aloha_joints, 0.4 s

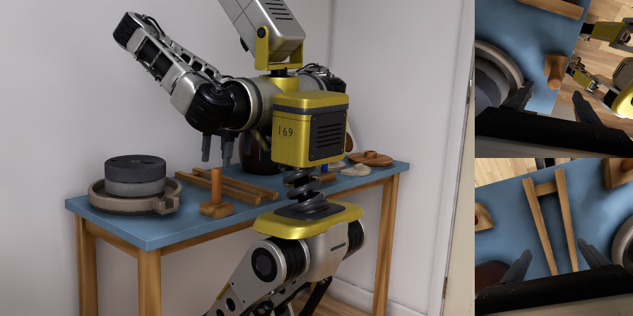R joints 95 49 -98 124 -90 85 -105, 353 -158 128, 1 0 -100, -1 100 0, 90. L joints 124 10 -110 131 -67 67 20, 232 38 159, 0 13 -99, -100 -3 0, 76. Torso joints 333. Base. Camera -882 1024 527, 70 -67 -23, -69 -72 2
[2.161, 0.166, -1.916, 2.282, -1.177, 1.166, 0.351, 0.69, 1.658, 0.848, -1.704, 2.172, -1.568, 1.476, -1.830, 0.81, 0.333, 0.000, 0.000, 0.000]

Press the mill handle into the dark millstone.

[2.162, 0.167, -1.916, 2.282, -1.178, 1.166, 0.351, 0.69, 1.694, 0.990, -1.680, 2.245, -1.519, 1.528, -1.900, 1.00, 0.333, 0.000, 0.000, 0.000]
